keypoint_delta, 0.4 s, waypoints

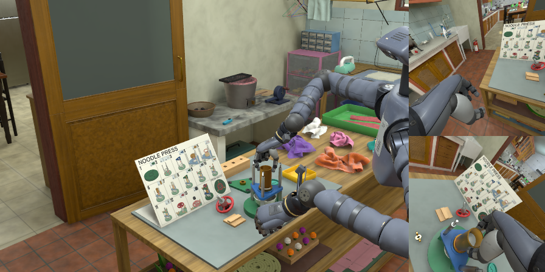R 219 776 1571, 0 100 -1, -96 0 28, 27, tips 15 17 124, 15 73 125, 6 45 63, -10 43 56, -22 42 50. L 168 743 1106, 4 91 42, 100 0 -9, 15, tips 15 -26 124, 15 -68 125, 7 -43 74, -10 -40 66, -22 -39 59. Base. Camera 978, -1 37 93, 100 3 0

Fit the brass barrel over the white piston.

R501503500484500505513499496t501518496i502483496m500500500r500500500l501499501 L501500500504500499495500500t500500500i500500500m500500500r500500500l500500500 B500500500
